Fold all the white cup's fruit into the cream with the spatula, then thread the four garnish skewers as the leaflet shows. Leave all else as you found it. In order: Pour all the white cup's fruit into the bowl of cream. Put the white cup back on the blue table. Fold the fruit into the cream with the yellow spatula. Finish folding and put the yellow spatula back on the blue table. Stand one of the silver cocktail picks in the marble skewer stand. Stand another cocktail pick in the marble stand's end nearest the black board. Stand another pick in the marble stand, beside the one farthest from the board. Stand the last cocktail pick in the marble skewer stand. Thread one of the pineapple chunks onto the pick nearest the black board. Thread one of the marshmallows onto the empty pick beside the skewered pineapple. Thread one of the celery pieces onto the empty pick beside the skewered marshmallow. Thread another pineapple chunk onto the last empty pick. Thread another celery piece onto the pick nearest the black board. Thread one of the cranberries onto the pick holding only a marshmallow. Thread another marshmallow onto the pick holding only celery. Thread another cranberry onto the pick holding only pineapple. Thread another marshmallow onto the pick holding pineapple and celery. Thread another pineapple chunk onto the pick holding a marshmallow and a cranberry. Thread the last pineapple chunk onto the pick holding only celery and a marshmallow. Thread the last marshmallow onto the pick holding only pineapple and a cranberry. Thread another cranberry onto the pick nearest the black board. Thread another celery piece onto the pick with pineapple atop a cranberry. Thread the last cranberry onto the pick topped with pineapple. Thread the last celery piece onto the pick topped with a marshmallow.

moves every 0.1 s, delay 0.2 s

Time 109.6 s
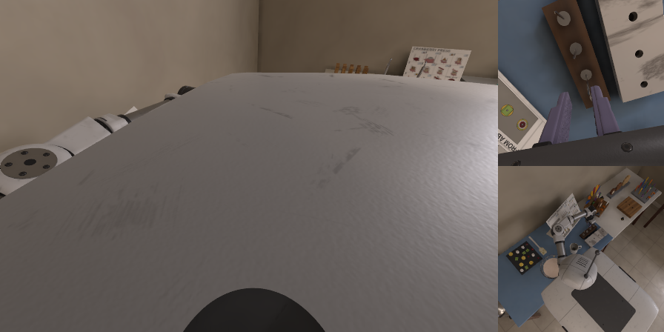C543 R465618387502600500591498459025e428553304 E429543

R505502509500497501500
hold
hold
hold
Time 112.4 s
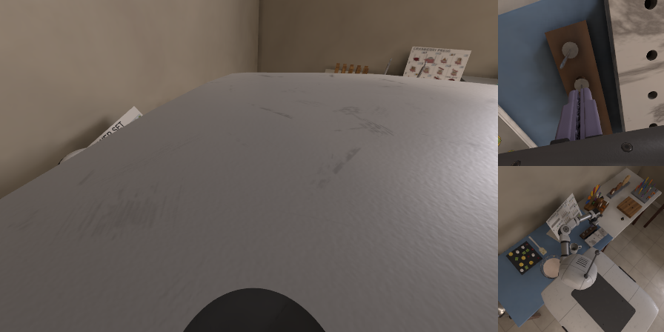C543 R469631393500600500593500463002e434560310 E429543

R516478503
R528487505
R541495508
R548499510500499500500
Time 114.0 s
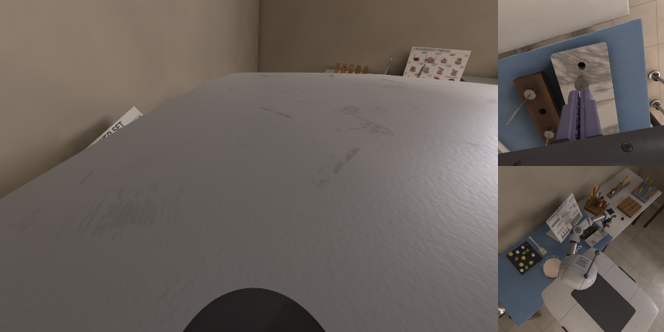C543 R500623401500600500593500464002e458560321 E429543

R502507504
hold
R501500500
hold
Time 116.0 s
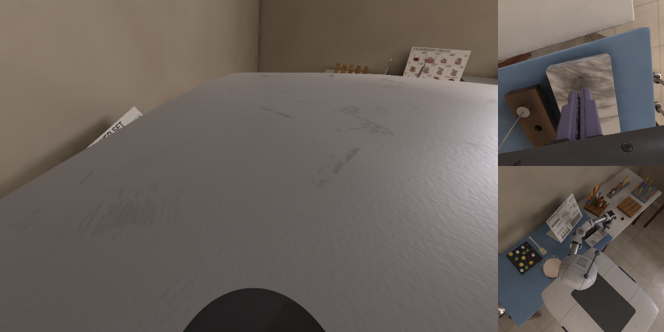C543 R501631403500600499593500464002e461565323 E429543

hold
hold
hold
E502501
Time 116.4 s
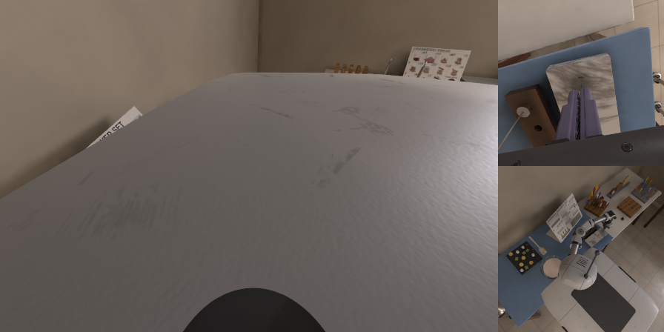C543 R501631403500600499593500464002e461565322 E429543

E518504
E546509
E581515
E610521
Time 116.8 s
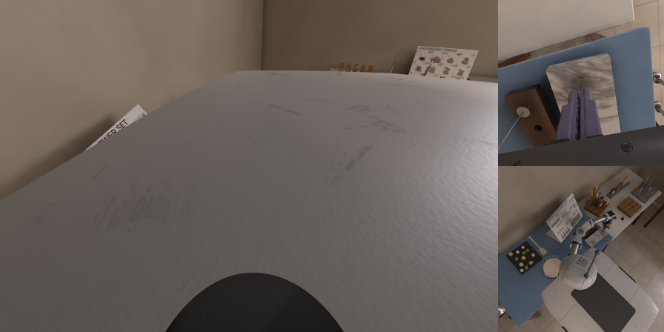C544 R512631403500600499591500458002e467565325 E433544

E627524
E629524
E614521
E584516
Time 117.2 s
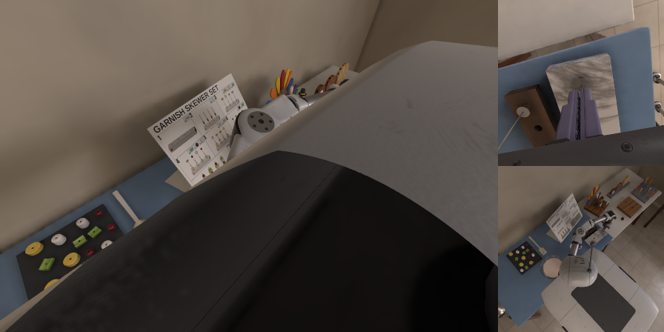C549 R593629377500600499560500420002e516563330 E461549

hold
hold
hold
hold
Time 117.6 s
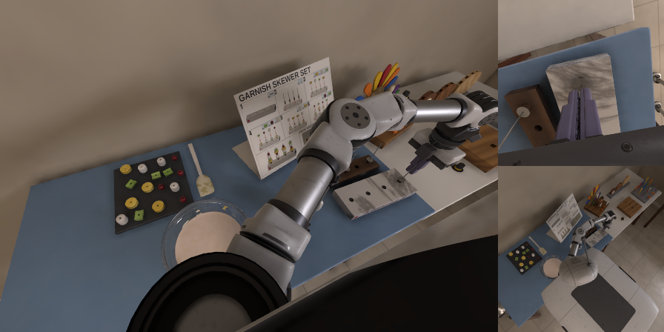C552 R630628345500600499534500406002e543562323 E478552

hold
hold
hold
R500500500500500500523
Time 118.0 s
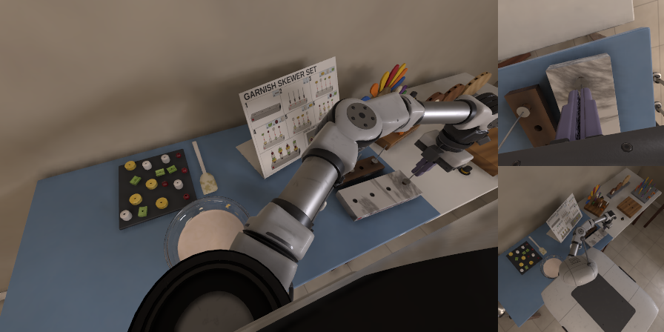C552 R631628345500600499534500406002e544562322 E478552

hold
hold
hold
hold
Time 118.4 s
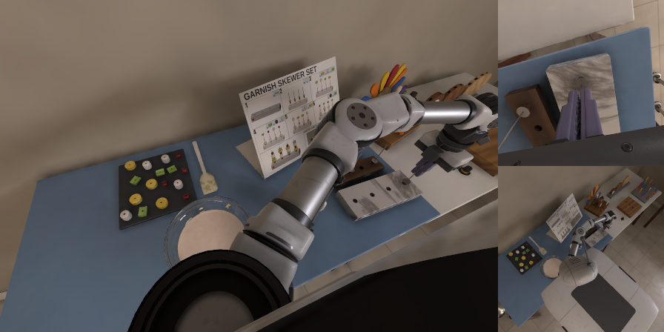C552 R631628345500600499534500406018e544562322 E478552

hold
R500498500
R500492500
R500483500
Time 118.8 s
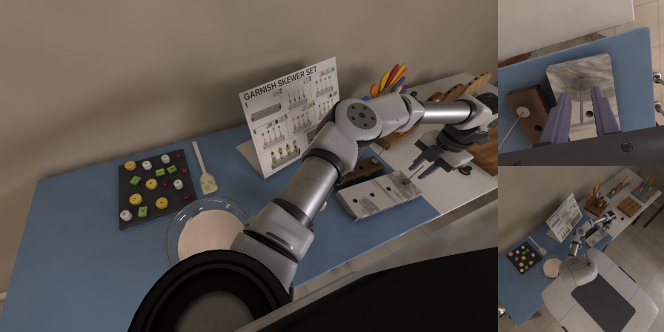C552 R631628345500600499534500406025e543562322 E478552

R500472500
R496468501
R487474503
R475484508
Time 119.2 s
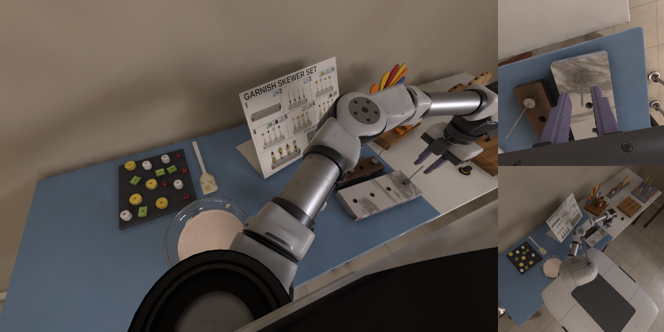C552 R630618345500600500534500406025e543557322 E478552

R461495513
R451501516500500500500
R444503518
R443503518
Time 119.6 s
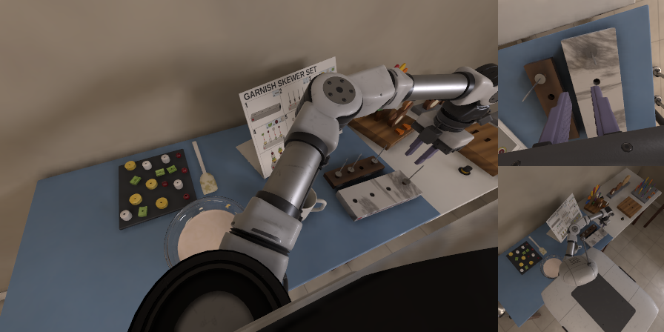C552 R612614351500600500534500406025e527552329 E478552

R449503516500500500500
R460502513
R473501509
R485501505
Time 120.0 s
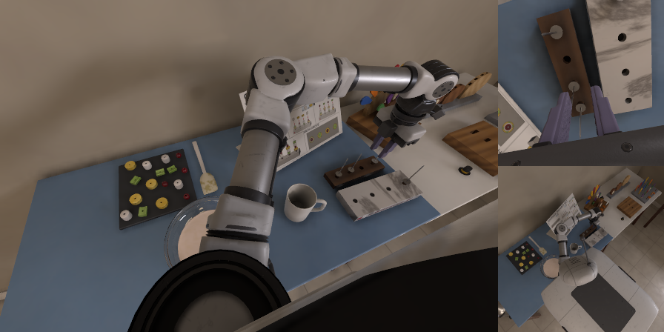C552 R592615357500600501534500406025e506549334 E478552

R494501501
hold
R500500500
hold
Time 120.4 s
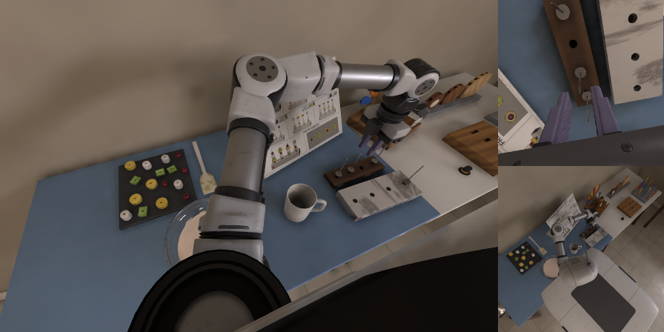C552 R590616358500600500534500406025e502549335 E478552

R500502501
R499506501
R499512501
R499518501
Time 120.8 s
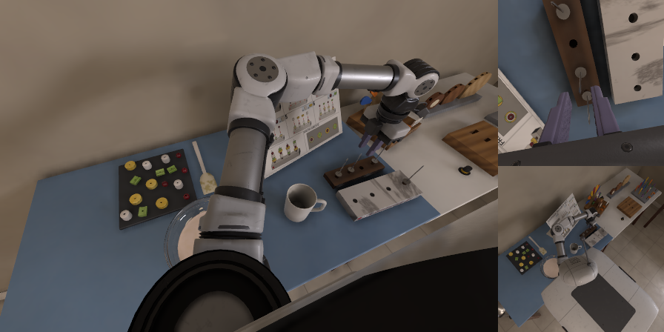C552 R590617358500600500534500406025e502549335 E478552

R500521501
R500523500
R500522500
R500517500
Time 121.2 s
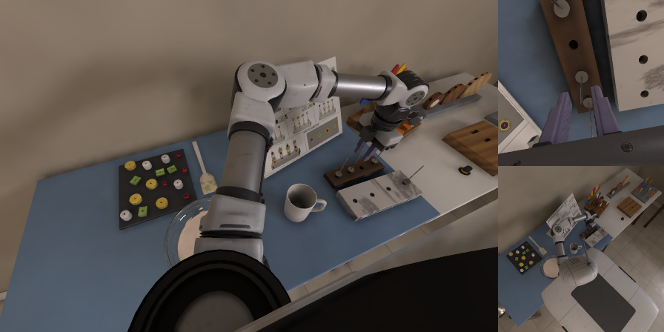C552 R589625358500600500534500406025e502553336 E478552

R500511500
hold
R499501500
R500500500500500500475
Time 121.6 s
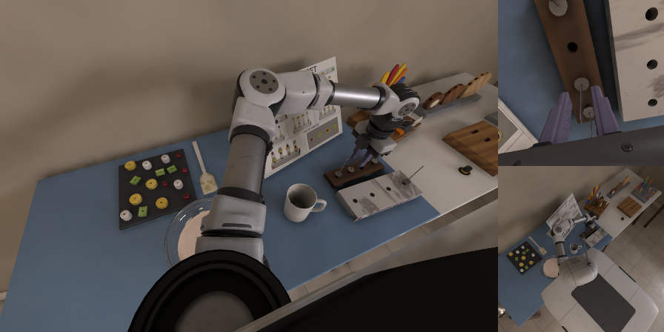C552 R589630358500600500534500406025e503556336 E478552

R500500500
hold
hold
hold
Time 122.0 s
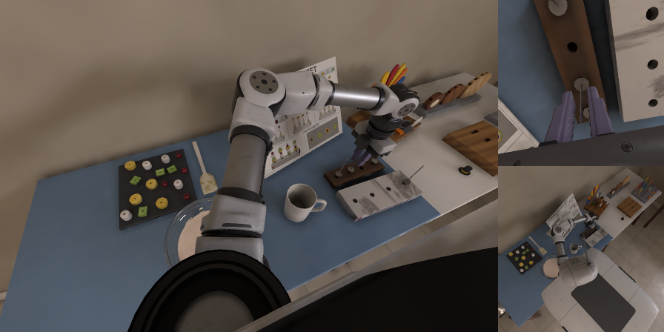C552 R589630358500600500534500406003e503556336 E478552

hold
hold
hold
R500494500
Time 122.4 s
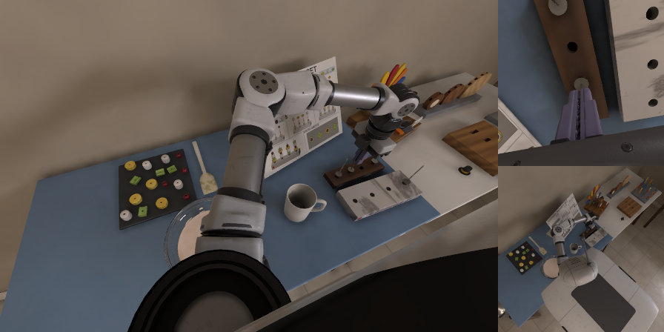C552 R589630358500600500534500406002e502556337 E478552

R500487500
R499478498
R498473494
R496479483
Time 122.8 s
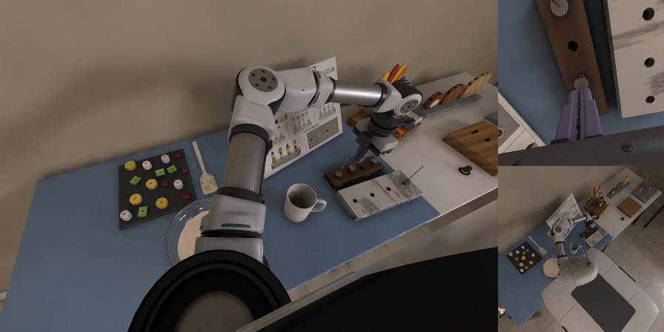C552 R589625358500600500534500406002e502553336 E478552

R492488471
R488496458
R485499450
R486500451499500501500e484498500
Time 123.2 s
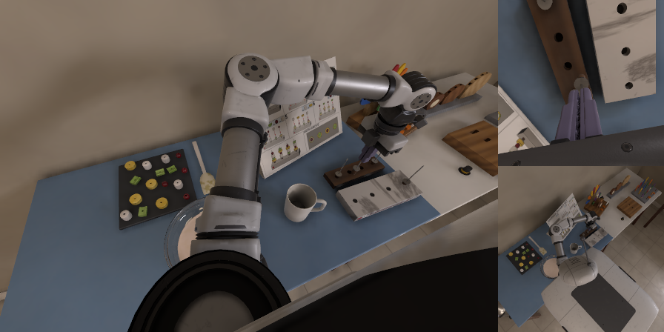C552 R585619344500600501534501406002e497547335 E478552

R488500458e487505502
R492501471
R495500483
R498500491
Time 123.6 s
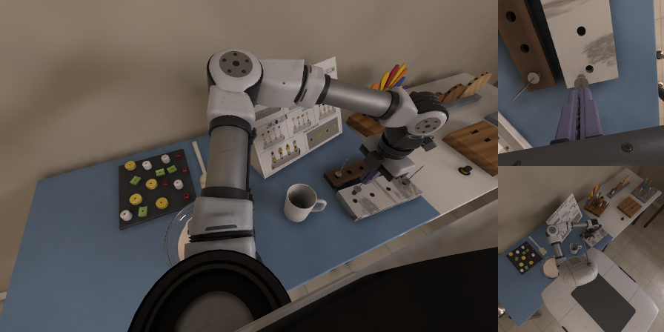C552 R581619329500600500534501406002e492547335 E478552

R499500497
hold
hold
R505503502500500499500
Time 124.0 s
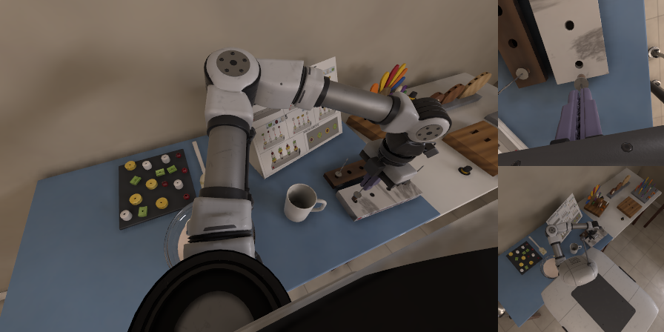C552 R580619327499600500534500406002e491546334 E478552

R509506503
R509509503
R507511503
R503508502
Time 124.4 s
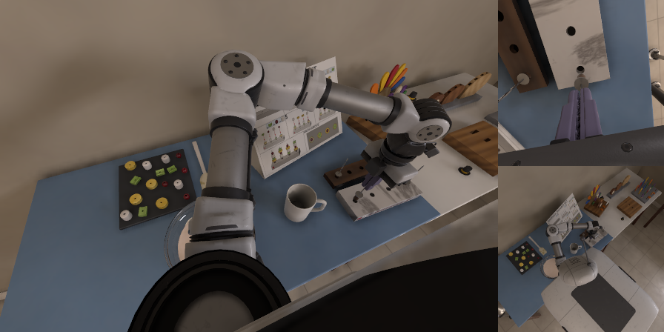C552 R583622328500600500534500406002e493548335 E478552

hold
R500500500
hold
hold
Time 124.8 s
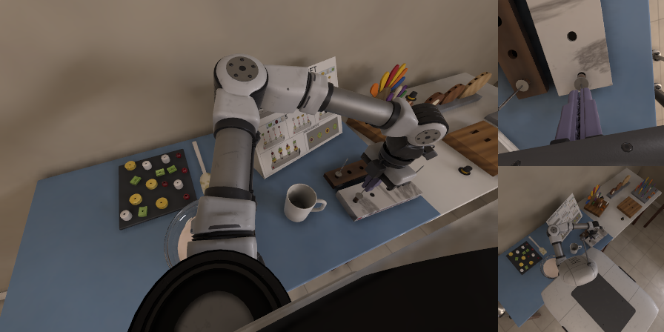C552 R584623328500600500534500406002e494549335 E478552

R500502500
R500504500
R500506500
R500506500
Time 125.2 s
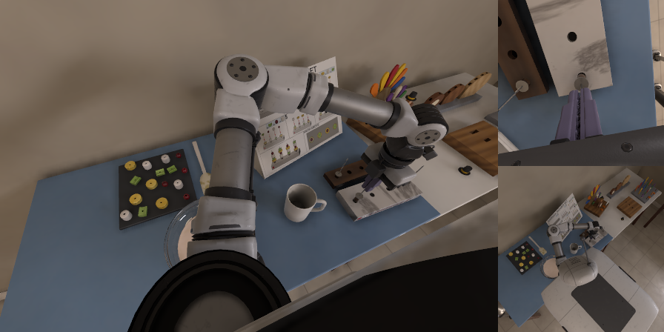C552 R584624328500600500534500406002e495550335 E478552

R500506500
R500506500
R500506500
R500506500
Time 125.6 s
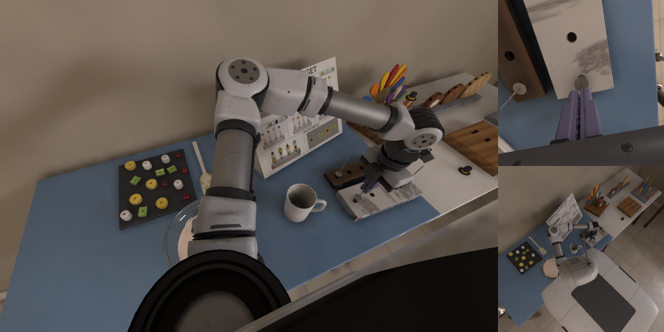C552 R584627328500600500534500406002e495551336 E478552

R500506500
R500505500
R500500500
hold
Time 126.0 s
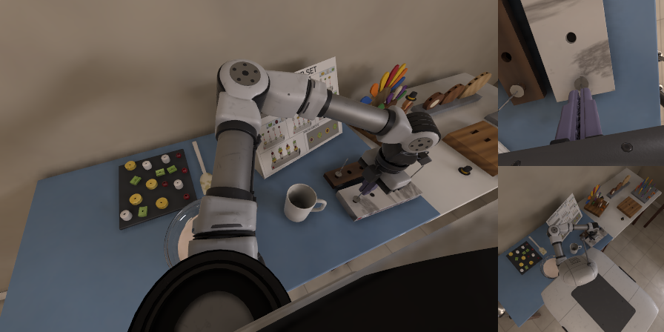C552 R584628328500600500534500406002e495552336 E478552

hold
hold
hold
hold
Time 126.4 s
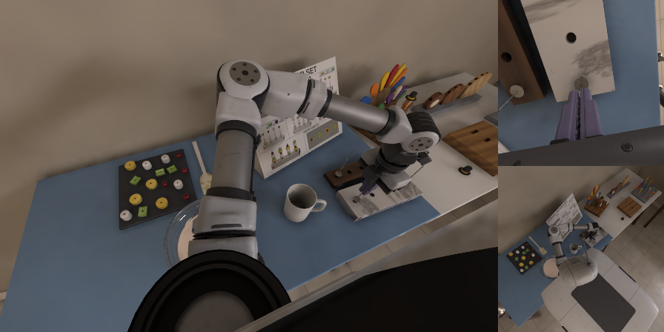C552 R584628328500600500534500406002e495552336 E478552

R500500500500499500523
hold
hold
hold
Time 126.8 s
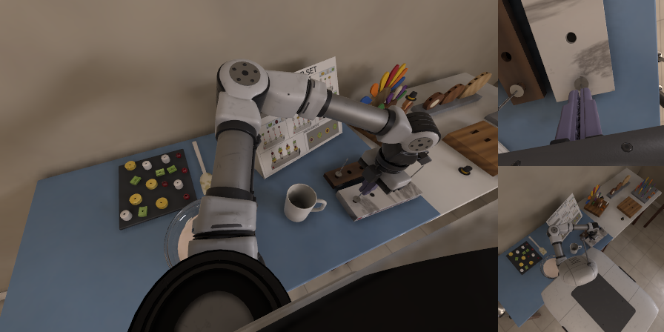C552 R584628328500600500535500406002e495552336 E478552

hold
hold
R500499500
R500494500
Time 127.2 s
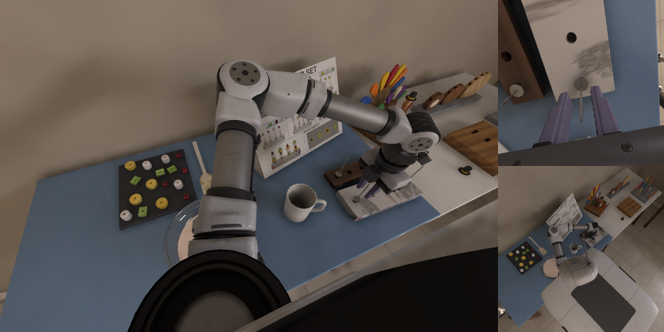C552 R584628328500600500535500406025e495552336 E478552

R500487500
R500477500
R501470501
R504471506
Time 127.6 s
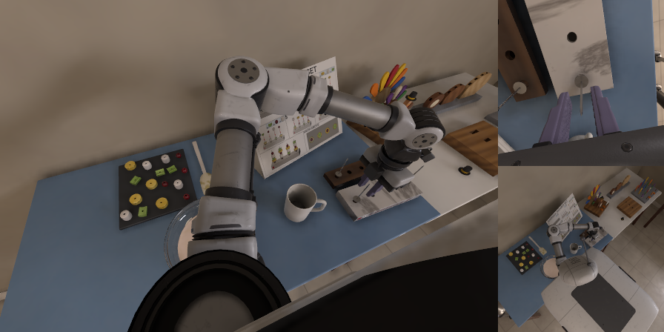C552 R584623328500600500534500406025e494549335 E478552

R510479513
R519490524
R526499534
R531503541
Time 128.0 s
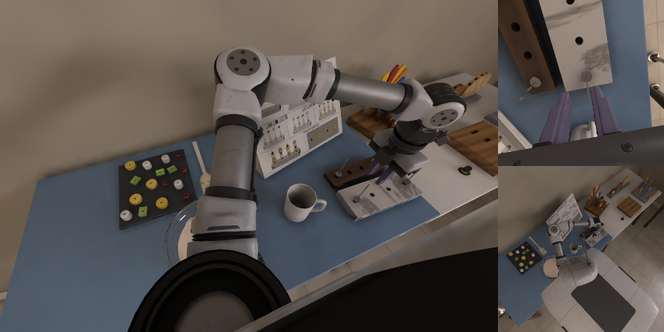C552 R590614336500600500534500406025e498546334 E478552

R534503545
R535503547
R535503545
R531503540
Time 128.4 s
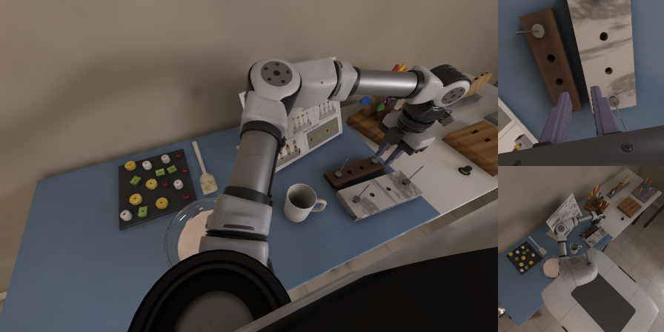C552 R602615352500600499534499406025e513552334 E478552

R525503532
R516502522
R510501513
R505500506
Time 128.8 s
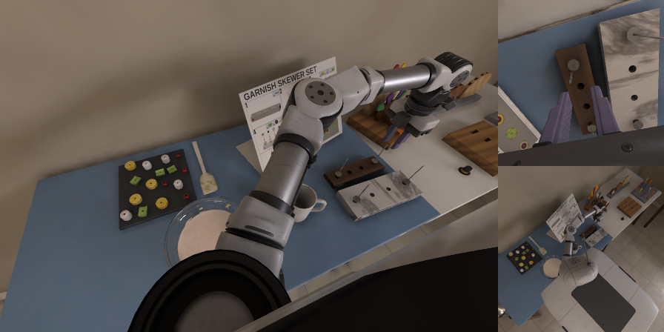C552 R613616366500600499534499406025e530558329 E478552

hold
hold
hold
R500505501
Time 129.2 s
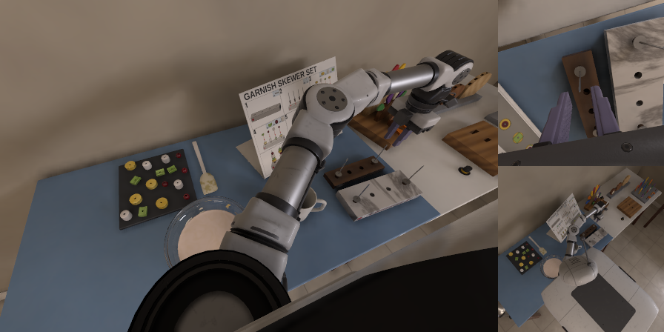C552 R614616368500600500534500406025e532559328 E478552

R500510502
R500517502500501500500
R500521501
R500523500
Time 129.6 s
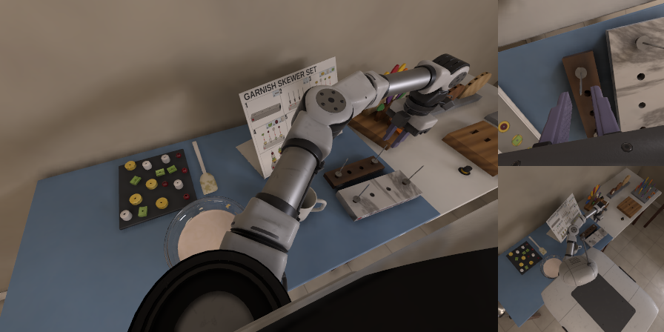C552 R614621368500600500534500406025e532561329 E478552

R500522500
R500518500
R500513500
R500507500
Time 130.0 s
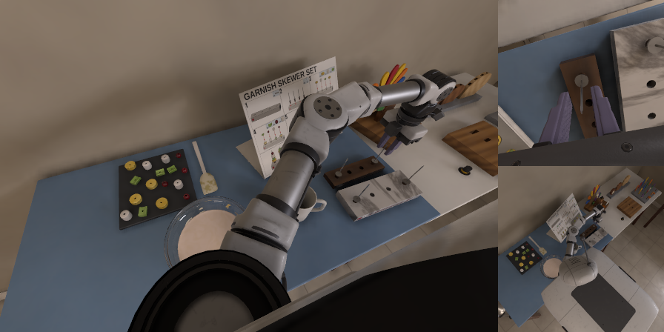C552 R614629368500600500534500406025e532565329 E478552

hold
hold
R500500500500500500475
hold
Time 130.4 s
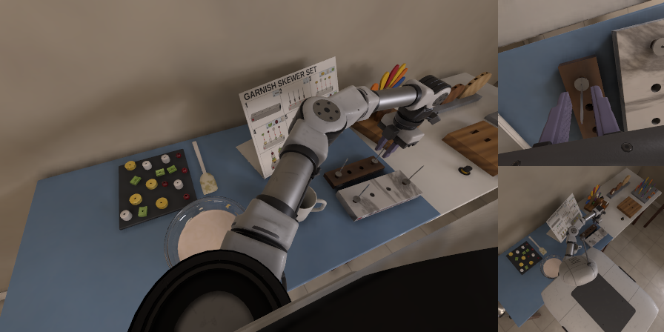C552 R614631368500600500534500406025e532566330 E478552

hold
hold
hold
hold
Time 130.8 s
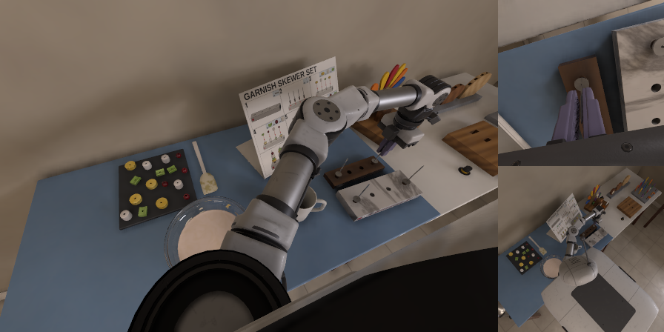C552 R614631368500600500534500406002e532566330 E478552

hold
hold
R500494500
R500487500
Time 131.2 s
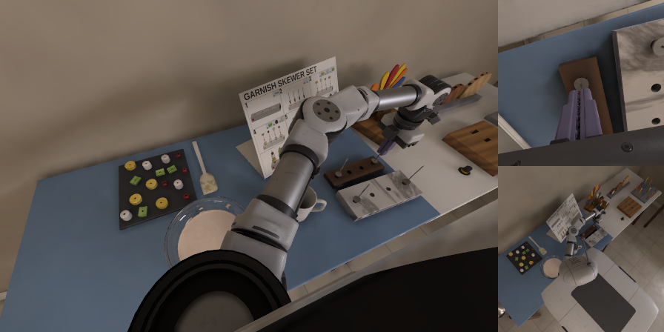C552 R614630368500600500534500406002e532566330 E478552

R500478498
R500474495
R499479485
R498488473
